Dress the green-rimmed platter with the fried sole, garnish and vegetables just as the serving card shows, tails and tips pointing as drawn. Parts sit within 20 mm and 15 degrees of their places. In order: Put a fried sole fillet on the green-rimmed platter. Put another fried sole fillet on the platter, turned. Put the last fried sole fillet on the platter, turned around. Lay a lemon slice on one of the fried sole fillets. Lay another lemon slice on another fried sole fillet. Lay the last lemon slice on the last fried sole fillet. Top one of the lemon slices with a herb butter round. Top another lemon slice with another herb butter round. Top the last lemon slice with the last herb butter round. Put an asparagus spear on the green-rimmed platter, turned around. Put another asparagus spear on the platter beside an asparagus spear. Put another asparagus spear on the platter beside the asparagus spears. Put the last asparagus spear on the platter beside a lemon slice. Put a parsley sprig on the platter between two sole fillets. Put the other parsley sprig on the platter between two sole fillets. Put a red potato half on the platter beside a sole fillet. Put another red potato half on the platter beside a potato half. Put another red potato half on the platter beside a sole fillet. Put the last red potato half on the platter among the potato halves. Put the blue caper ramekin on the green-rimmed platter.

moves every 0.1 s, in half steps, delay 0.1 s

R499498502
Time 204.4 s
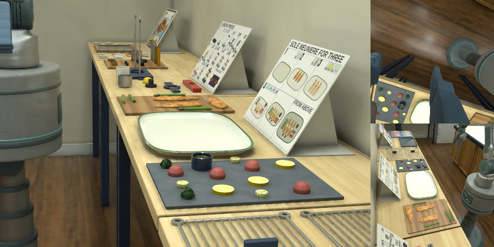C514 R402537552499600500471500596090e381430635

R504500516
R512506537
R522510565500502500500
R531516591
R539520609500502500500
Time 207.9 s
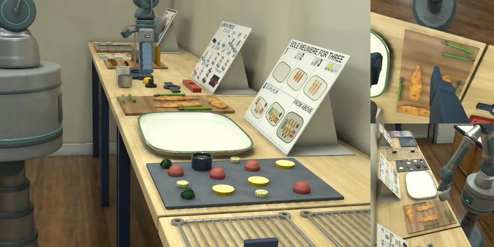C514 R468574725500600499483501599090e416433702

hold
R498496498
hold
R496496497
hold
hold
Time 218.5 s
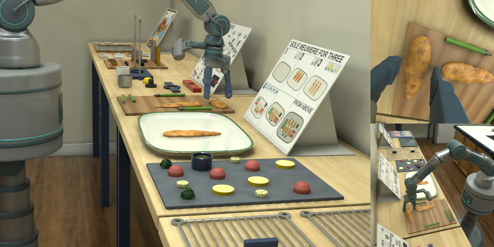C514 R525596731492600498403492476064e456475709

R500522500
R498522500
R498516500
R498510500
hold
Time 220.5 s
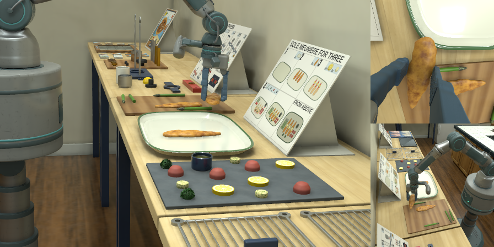C514 R520592701493600502403493522049e453464691

R474496379498552501500
R477496381500552500500
R478496381500552500500
R477498380498552501500
R476496380499554501500
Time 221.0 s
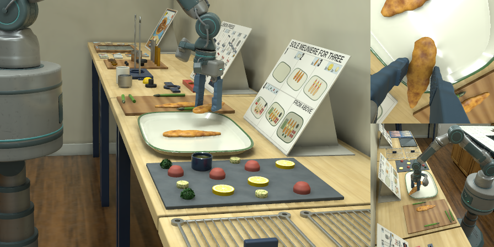C514 R514592668494600506425492566049e450460672

R477496382498554499500
R478498382498552499500
R476502383497550501500
R478510391497548501500
R481518405498542499500
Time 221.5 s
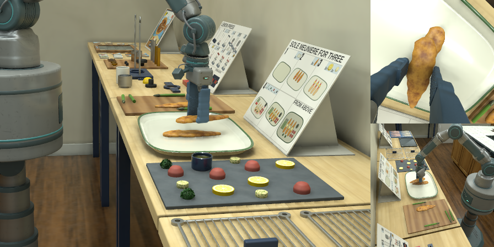C514 R508593636497600508466491593049e447460653

R485528428498532500500
R489536453498522500500
R495536478
R498528494498502498500
R498514502
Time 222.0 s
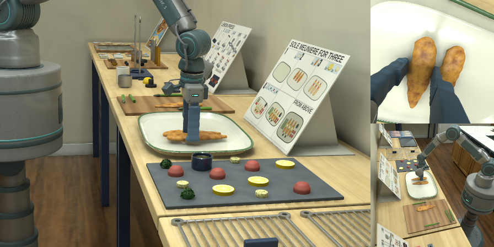C514 R506602624498600508483492598049e448467646

hold
hold
R498496500
hold
hold
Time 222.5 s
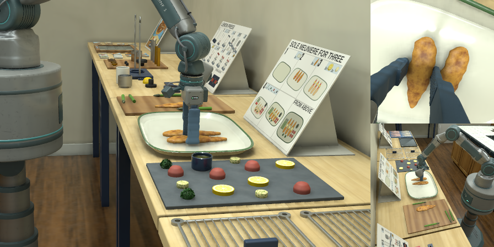C514 R506602624499600508483492598049e448467646

hold
R498498502500500500515
hold
R496500504
hold
hold
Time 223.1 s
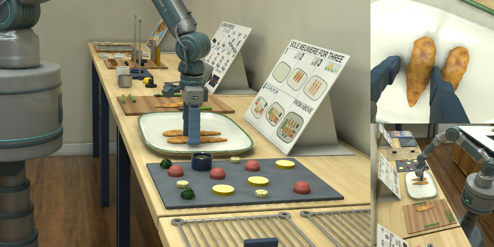C514 R506603625498600508483492598064e448467646

hold
R498496502
R498480504
R498460508
R495444534
R493438568500498500500
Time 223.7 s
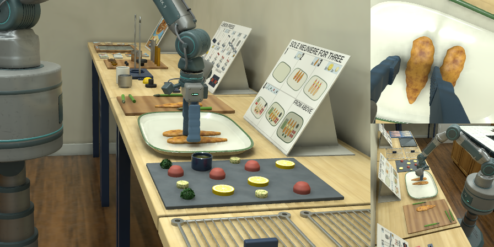C514 R506596627499600508483492598064e446462648

R493450600500496500500
R493468618500496500500
R491486626
R492494628502496500500
R491496628
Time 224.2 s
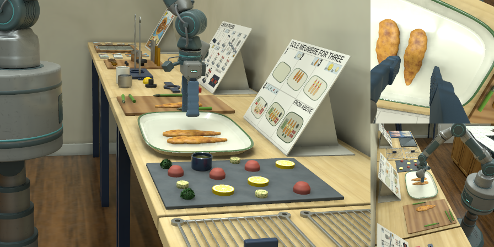C514 R504589655499600507480493598064e443452666

R492496628502496500500
R490498630502496500500
R491498630502496500500
R492498628502496500500
R493498628502496500500
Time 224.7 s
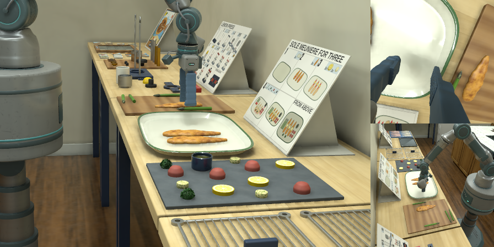C514 R503589690498600507476493597064e443451685

R492500628502496500500
R491502624502496500500
R493506612
R494514596502498498500
R496522568
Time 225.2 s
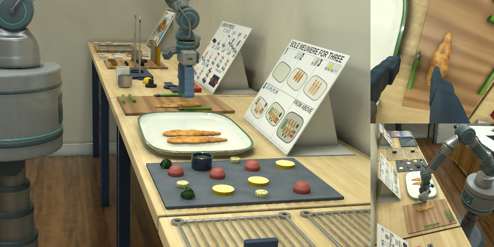C514 R501590722498600507473493596064e443454703

R497528542502498500500
R497524520
hold
hold
hold
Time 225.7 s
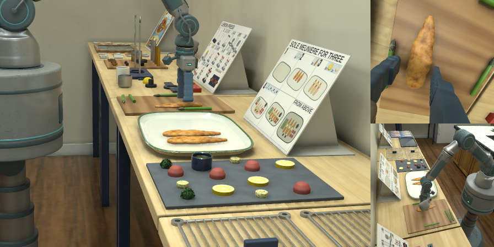C514 R501596730497600507472492596064e445457706

R495502495
R493506495
R492514497
R496522498
R498522498
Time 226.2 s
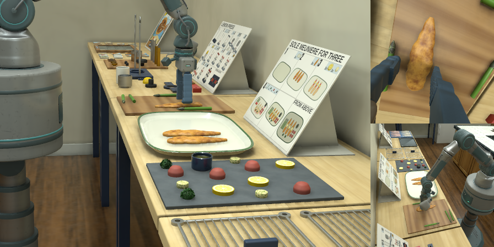C514 R500599730497600507472492596064e446459707

R498518500
R498508500
R498500500
hold
hold
R498500500500500500480
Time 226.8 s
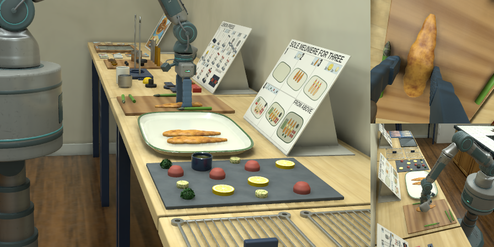C514 R500601730498600507472492596064e447460707

hold
hold
hold
hold
hold
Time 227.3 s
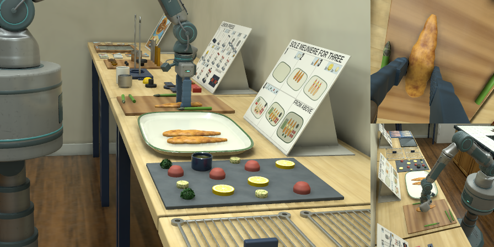C514 R500601730498600507472492596050e447460707

hold
R498500500500500500490
hold
hold
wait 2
R499480494500506500500
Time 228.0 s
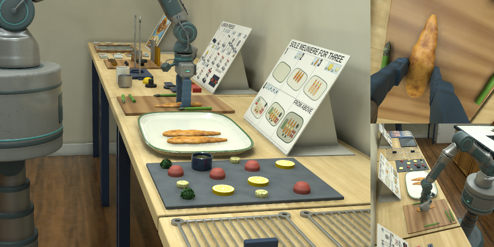C514 R500601730498600507472492596049e447460707

R498462486500514500500
R499456468500532500500
R499466452500552500500
R502476440500564500500
R502484437500566500500
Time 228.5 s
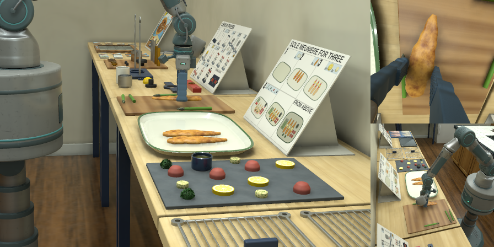C514 R500593718501600508515492598049e443453700

R500488438500568500500
R500490437499568498500
R500494436497568499500
R501496436497568500500
R501498436499568501500
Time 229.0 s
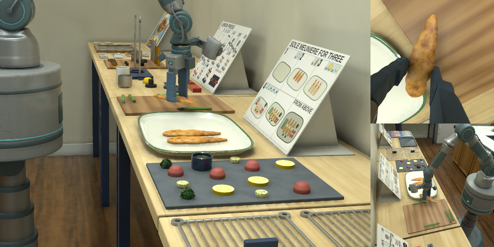C514 R501592703505600506567492574049e442450691

R501496437500568500500
R500496437498568499500
R500498437498568499500
R500498438498568501500
R501498436498568502500
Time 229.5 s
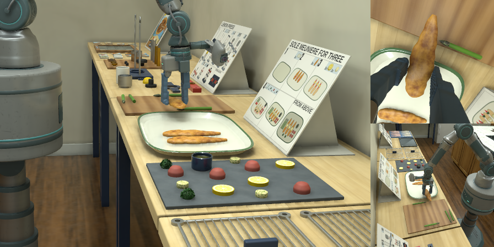C514 R502592685508600502598492517049e442449683

R501498436498568500500
R499498438498568500500
R499496438498568500500
R500496438498570501500
R498498437500570500500
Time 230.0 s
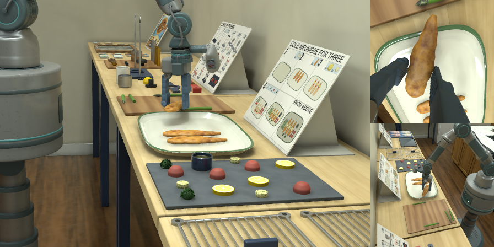C514 R502592666506600497585493448049e442450675

R498500437500568500500
R499502438497568500500
R500506440497568500500
R498510445499564502500
R499512447500558500500
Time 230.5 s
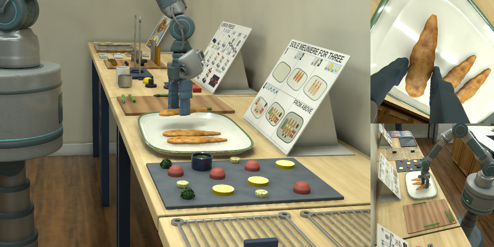C514 R502594650503600493538493408049e444453666

R499520458498548499500
R496528469498536500500
R496532483500518500500
R498526494500506500500
R498514500
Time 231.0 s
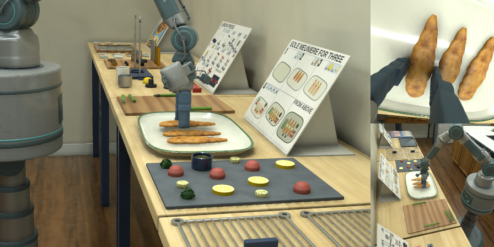C514 R502601643501600493517493402049e448459662

hold
R498502504
hold
R498502502
R498496502500500500500
hold
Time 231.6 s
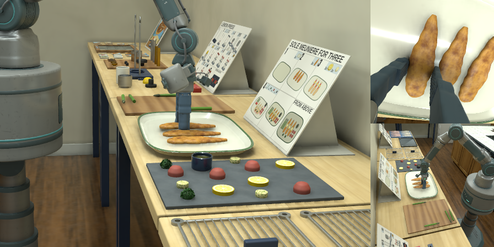C514 R502601644501600492517492402049e448459662

hold
hold
R496498500500500500540
R498500500
hold
R498502502
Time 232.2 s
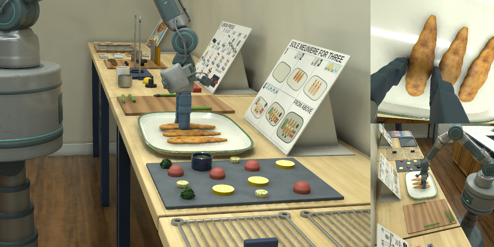C514 R503601644501600492517492402071e448459662

hold
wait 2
R498500502
R498498502
R498480502502498498500
R496456500
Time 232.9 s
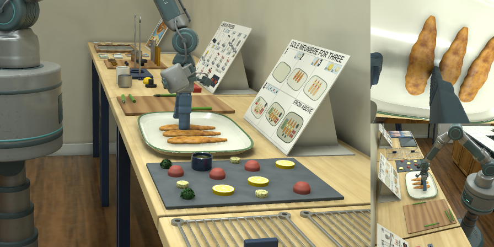C514 R503600644501600492517492402089e447458662

R494420500500490500500
R492394500500480500500
R490386500500460500500
R484390498502442502500
R482410497502432502500
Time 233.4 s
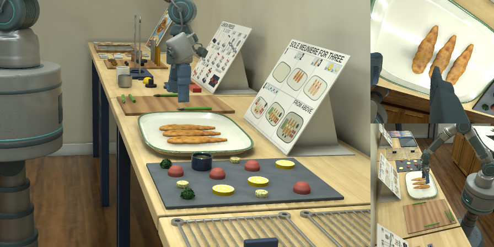C514 R500572643504600494550493414090e433443664

R482434496502428501500
R481456497501428503500
R481466496501428503500
R480474498501428501500
R479480496500428500500
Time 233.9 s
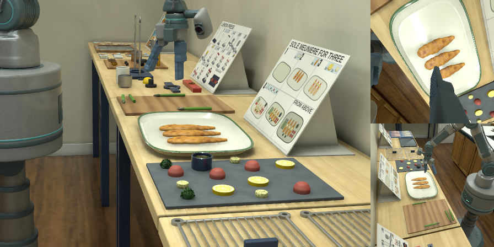C514 R495562642505600498594495465089e424436664

R479486496500428500500
R480490498501428502500
R481494497501428502500
R479496496500428502500
R478498497500428502500
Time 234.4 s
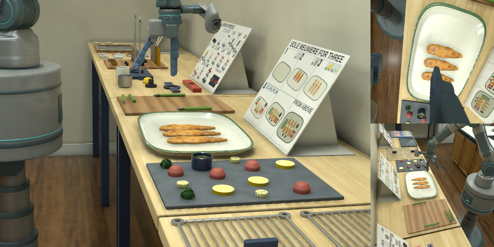C514 R491561641503600501594497533089e420434663

R478498498500428502500
R480498497499428502500
R479496496497428501500
R481496496497428500500
R479498496499428501500
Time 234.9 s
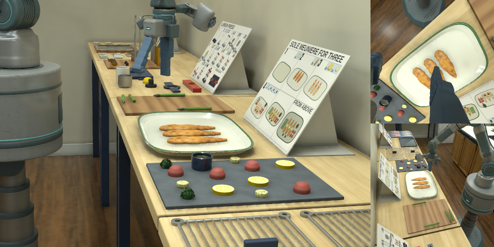C514 R486561640501600501558499582089e418433663

R479498496498428501500
R481498495500430500500
R481496496500436500500
R483498498498446500500
R486498500498456500500
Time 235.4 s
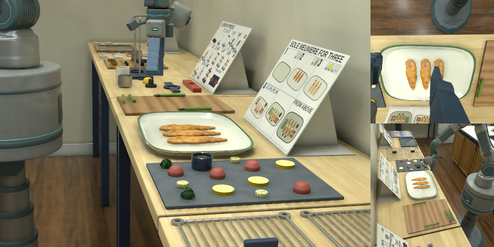C514 R482561638501600500499500600089e416431663

R490498500498466502500
R494496500500482502500
R496496499500494500500
hold
hold
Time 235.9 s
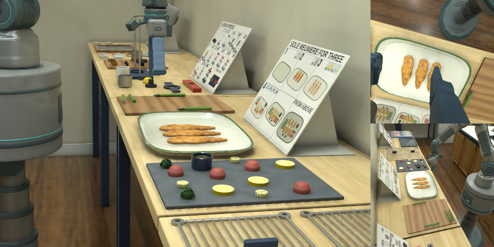C514 R480561638500600500482500598089e415431663

R497498504
hold
hold
R497498506
hold
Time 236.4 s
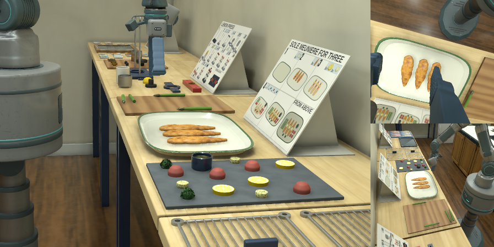C514 R480561638500600500483500598089e415431663

hold
hold
B500499500
B500494500
B499485500
B498474500
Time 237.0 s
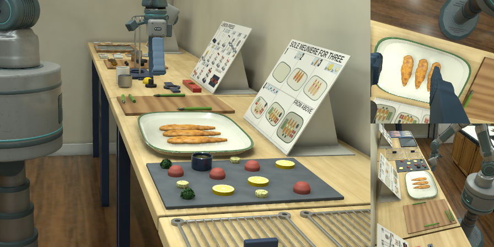C514 R481561637500600500483500598089e416431660

B497464500
B497456500
B496448500
R498498500 B496442500
B495437500
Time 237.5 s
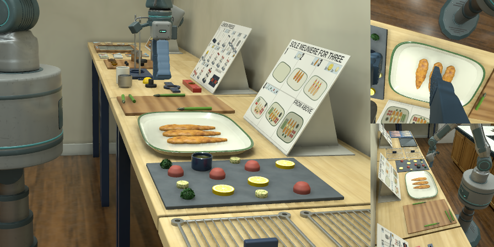C514 R486561615500600500483500598089e422431636

B495434499
B495432499
B496433500
B496435500
B496438500
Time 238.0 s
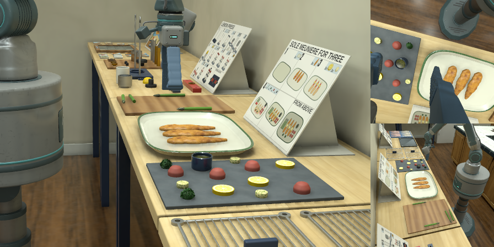C514 R494561579500600500483500599089e430431601

B496443500
B496450500
B496458500
B497467500
B498476500
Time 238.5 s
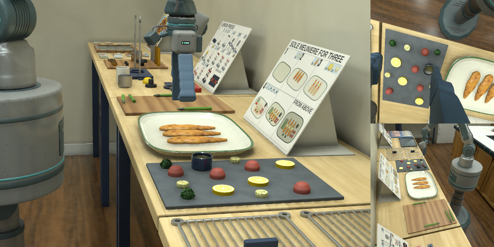C514 R500561551500600500483500599089e435431576

B499487500
hold
hold
hold
hold
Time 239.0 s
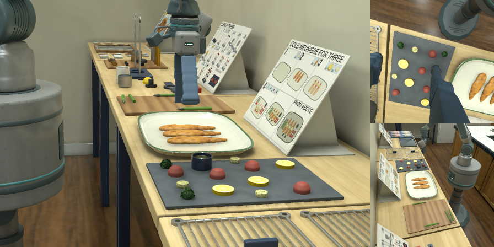C514 R501561548500600500483500599089e436431573

R510516488502500500464
R522536477
R538558464504500501500
R549574455506500501500
R553584446506500501500
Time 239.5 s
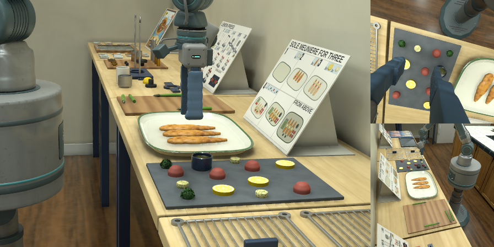C514 R509573540499600503483496598053e448441565

R553586447506500499500
R547578453504500498500
R540568462504500498500
R527556475
R516544486
